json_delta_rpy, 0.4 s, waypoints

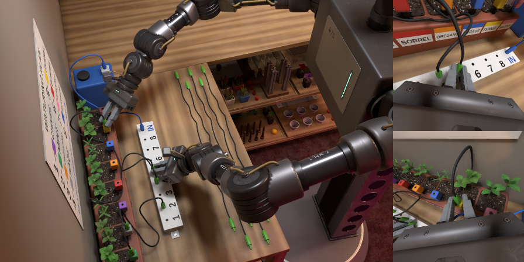R 786 -151 138, 62 49 -61, 61 -79 -1, 19. L 648 2 46, 70 -34 -63, -43 -90 1, 11. Camera 631 744 1196, -10 -60 -79, -99 17 -1

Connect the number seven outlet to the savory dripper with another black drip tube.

{"right": {"position": {"x": -5.2, "y": -3.8, "z": 2.6}, "rotation": {"roll": -0.2, "pitch": -0.3, "yaw": -0.4}}, "left": {"position": {"x": -2.3, "y": 2.1, "z": 4.9}, "rotation": {"roll": 0.1, "pitch": -0.3, "yaw": 0.3}, "grip": 0.24}}
